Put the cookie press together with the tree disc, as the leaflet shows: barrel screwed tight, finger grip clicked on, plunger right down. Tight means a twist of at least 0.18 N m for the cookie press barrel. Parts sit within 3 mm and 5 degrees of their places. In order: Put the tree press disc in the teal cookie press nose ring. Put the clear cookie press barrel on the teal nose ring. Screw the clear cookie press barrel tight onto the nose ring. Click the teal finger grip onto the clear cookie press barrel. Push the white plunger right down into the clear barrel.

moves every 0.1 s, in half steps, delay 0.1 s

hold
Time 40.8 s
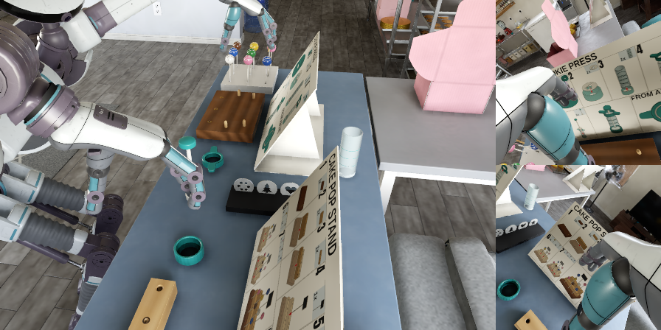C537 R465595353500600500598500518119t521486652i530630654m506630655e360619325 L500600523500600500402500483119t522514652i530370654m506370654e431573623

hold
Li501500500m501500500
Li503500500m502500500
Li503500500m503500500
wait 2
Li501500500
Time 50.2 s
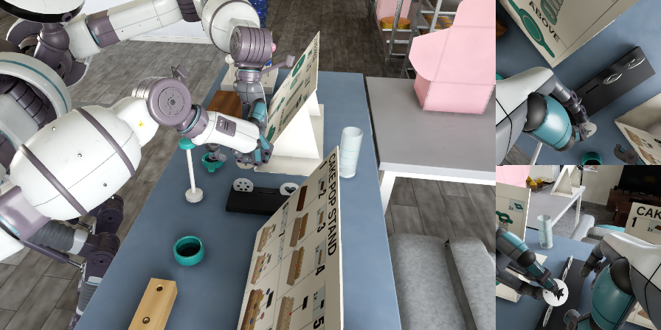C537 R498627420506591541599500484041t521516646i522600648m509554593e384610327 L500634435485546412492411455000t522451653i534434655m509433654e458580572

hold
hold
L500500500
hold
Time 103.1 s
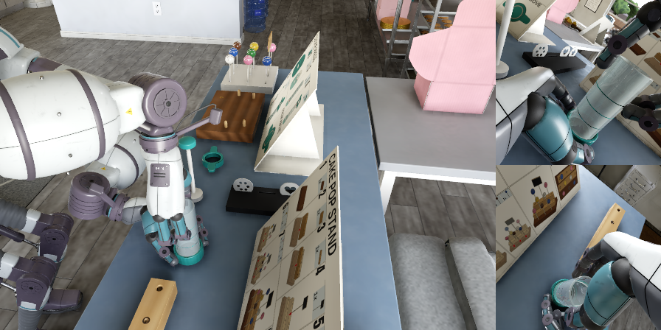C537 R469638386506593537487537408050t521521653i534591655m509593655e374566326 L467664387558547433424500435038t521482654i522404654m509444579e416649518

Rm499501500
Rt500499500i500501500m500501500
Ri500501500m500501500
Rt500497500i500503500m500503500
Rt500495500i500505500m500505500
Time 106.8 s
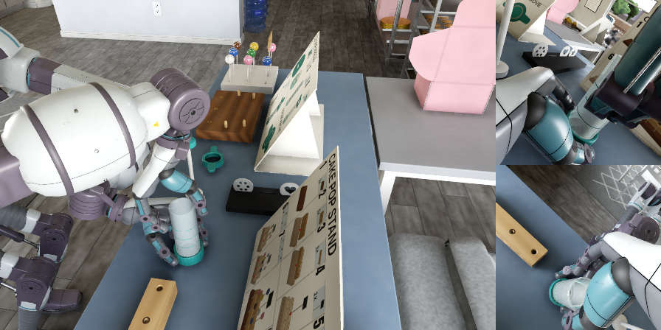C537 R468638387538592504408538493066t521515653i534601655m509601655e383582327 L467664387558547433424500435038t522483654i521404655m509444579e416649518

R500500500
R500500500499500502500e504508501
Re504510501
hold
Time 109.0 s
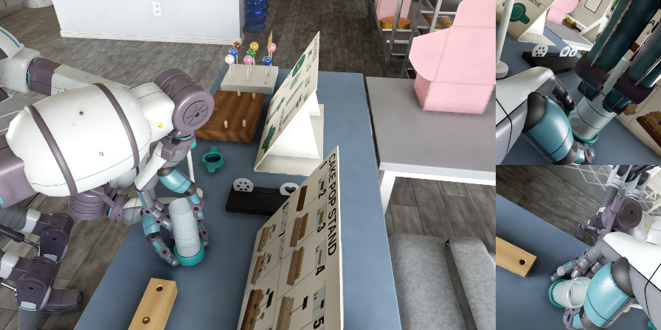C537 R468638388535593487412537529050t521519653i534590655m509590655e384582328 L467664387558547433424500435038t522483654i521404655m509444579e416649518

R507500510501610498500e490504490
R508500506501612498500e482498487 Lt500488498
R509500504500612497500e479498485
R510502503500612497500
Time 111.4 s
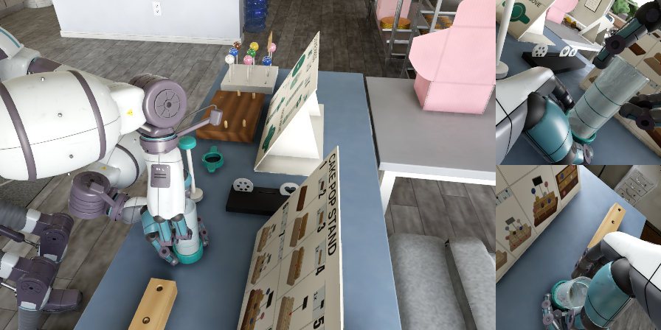C537 R469638386506593537488537408050t518519653i534589655m509590654e375566326 L467664387558547433424500435037t520481653i521403655m509444579e416649518

Lt502490499i502513498
hold
R498504499500504503500
R498504499500514503500
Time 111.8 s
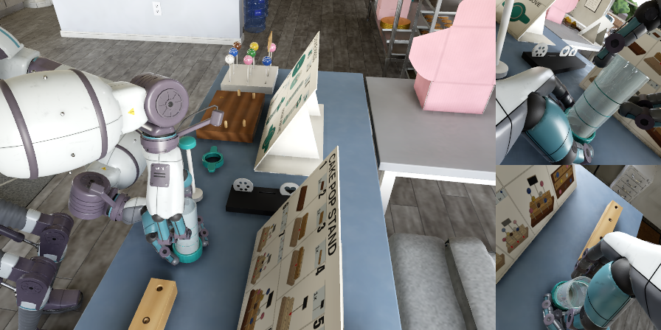C537 R469638386506593537487537408050t520519653i534589655m509590654e375566327 L467664387558547433424500435036t522481653i522404655m509444579e416649518

R497504500502524501500
R497504500500528500500
R497504500499526502500t507512499m499492498
R497504500500516503500
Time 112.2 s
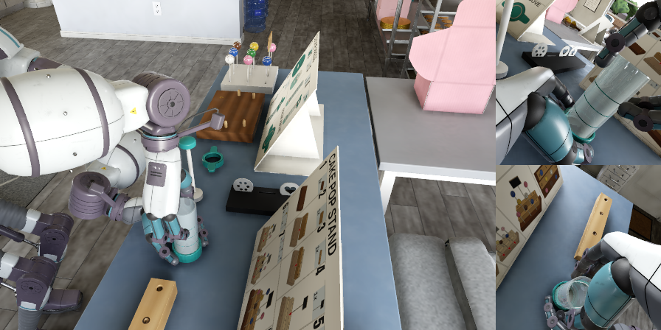C537 R469638386512593535473537411050t518519653i535588655m509590654e376565328 L467664387557547433424500435036t522481653i522405655m509444579e416649518

hold
hold
Rt505507500i499496499m500495499 Lt500494499i500506499
Rt501501500i500499500m500499500 Lt500499500i500501500
Rt500499500i500501500m500501500 Lt500501500i500499500
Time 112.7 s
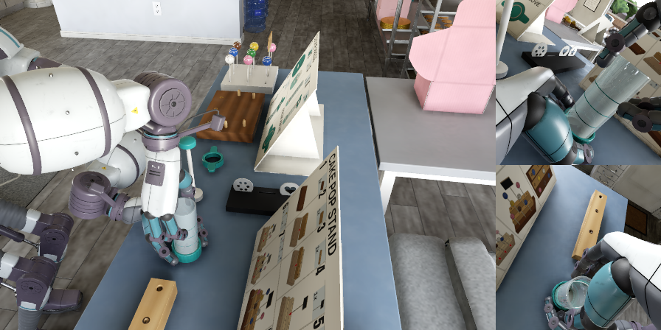C537 R469638386513593535469537412050t519519653i535589655m509590654e376564328 L467664387557547433424500435037t521482653i522405655m509443579e416649519

hold
R500504500t500499500i500501500m500501500 Lt500501500i500499500
Ri500502500m500502500 Lt500501500
Rt500496500i500505500m500505500 Lt500504500i500496500
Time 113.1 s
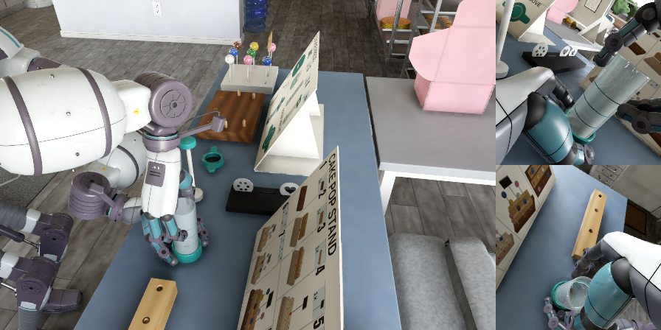C537 R469638386513593535468537413053t518517653i535590655m509591654e376564329 L467664387558547433424500435039t522483653i522403655m509444579e416649518

Rt502493500i499511500m500511500 Lt500509500i500491500m500500503
Rt502491500i499513500m500512500 Lt499511500i499491500m500500507
Rt502493500i499511499m500510500 Lt499509500m500500507
Rt501497500 Lt499504500m500502510
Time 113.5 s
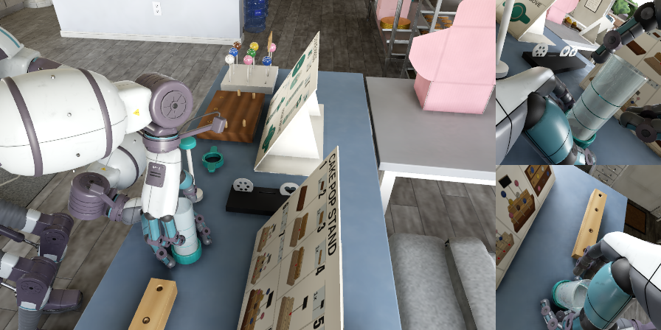C537 R469639386513593535468537413073t520509653i534602655m509603654e376564329 L467664387558547433424500435052t522492653i522394655m509444583e416649518

Rt501500500i500502500 Lt500501500m500503507
Rt501502500 Lt500499500m500501506
Lt500498500
R500494500 Lm500499502
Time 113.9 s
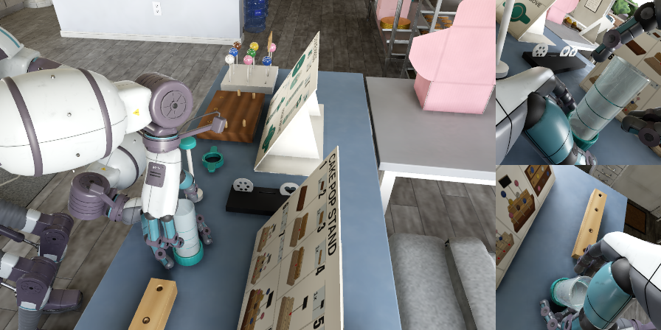C537 R469639386513593535468537413077t521509653i534606655m509606654e376564329 L467664387558547433424500434054t522494653i521394655m509446592e416649518

R500478500e498500499 Lt500497500
R500460500 L498498503t499502500i500496500
R499442502 L490492510
R499428512500492500500t500498500i500503500m500502500 L482484522t500502500
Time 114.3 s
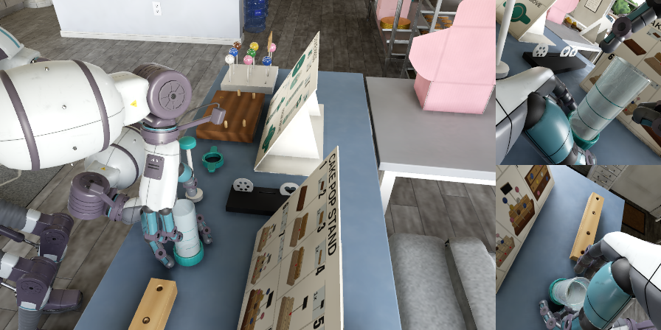C537 R469633386513593535468537413076t521509653i534606655m509606654e376564328 L466664388558547433424500434054t521493653i521391655m509446593e416649518

R496426529497474500500t500496500i500504500m500504500 L471476534e496516527
R496434551492454501500 L464472543e488532533
R496450578487432501500 L458468549e492522536
R498466599486414500500 L453462555e498502540
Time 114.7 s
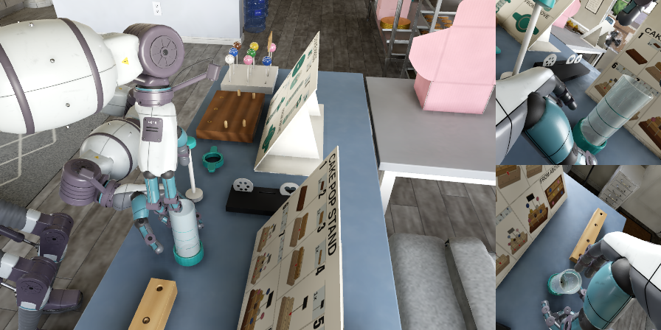C537 R468618394504594534490534406083t521506653i534610655m509610654e376557332 L460658395558547433424500435056t521494653i521390655m509446593e415653524

R503482610487404498500 L451460558e502492546
R506492612487404494500 L452460557e501490543
R509506612489404492500 L459466547e501492533
R509522607491408491500 L468476534e501494523
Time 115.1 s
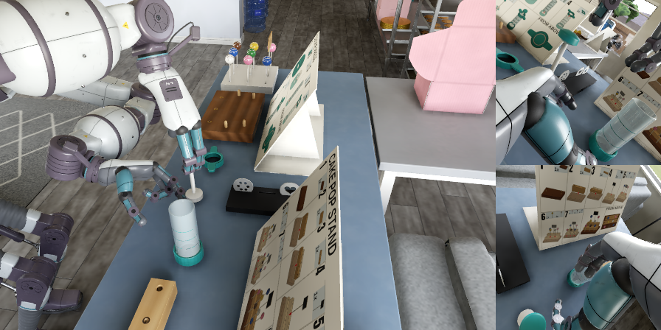C537 R467615417487597519555523419084t521506653i534610655m509610654e381551341 L450650407558547433424500435056t521494653i521390655m509446593e415652533

R510544600495414489500 L486488517
R510560593496420488500e530528506
R509572587499424487500e532538503 L501502498
R510576586501426488500e532542503
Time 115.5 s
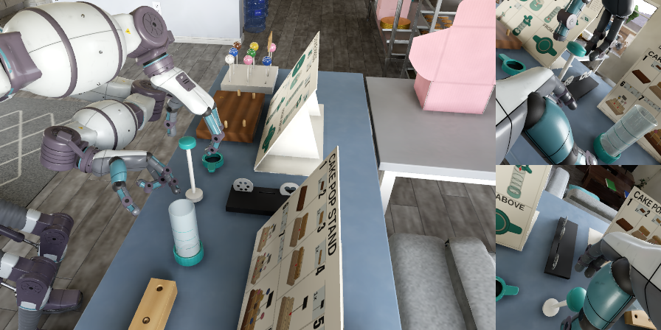C537 R469624438486599503593514467084t521506653i534610655m509610654e388553346 L447648411558547433424500435056t521494653i521390655m509446593e415651536

R508578585504428488500e532548503
R514576584505430489500e534550504
R520574583506430487500e537554509
R523570578508434489500
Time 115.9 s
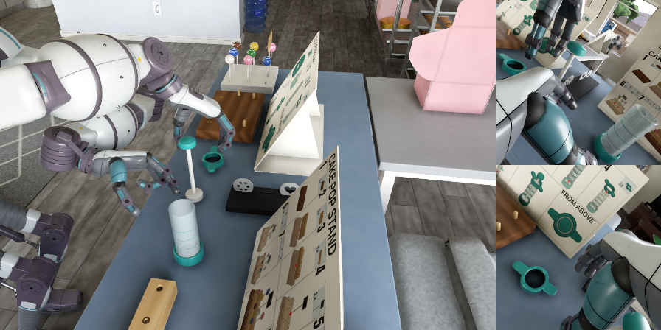C537 R472640456494600497598507520084t521506653i534610655m509610654e396561349 L447648411558547433424500434056t521494653i521390655m509446593e415651536

R524560566509444491500 L500500500
R521544547506460495500
R511524523505480496500
hold
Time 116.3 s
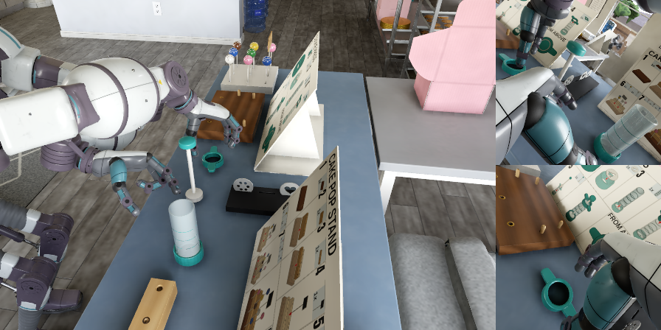C537 R476651468500600498584501554084t521506653i534610655m509610654e404570353 L447648411558547433424500434056t521494653i521390655m509446593e415651536

hold
hold
hold
R502500501
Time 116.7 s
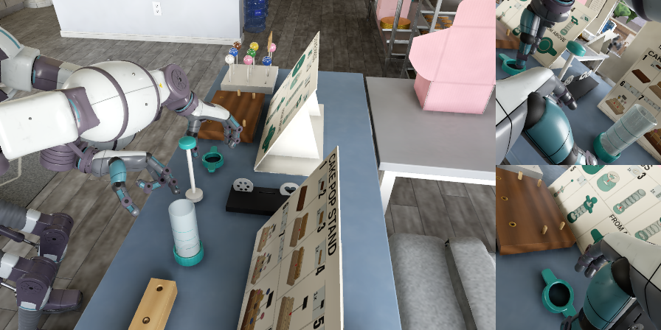C537 R476652468500600500584500554084t521506653i534610655m509610654e404571352 L446648410558547433424500435056t521494653i521390655m509446593e415651536

R502500501
hold
R500502500
hold
hold
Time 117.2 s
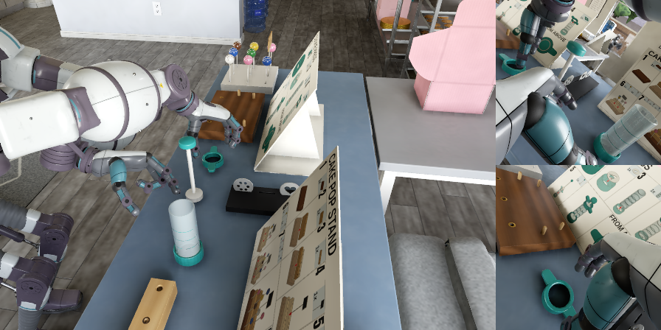C537 R477652468500600500584500554084t521506653i534610655m509610654e404571352 L447648411558547433424500434056t521494653i521390655m509446593e415651536

R498508506
R496516512
R496526517
R497534518t500504500i500499500m500498500
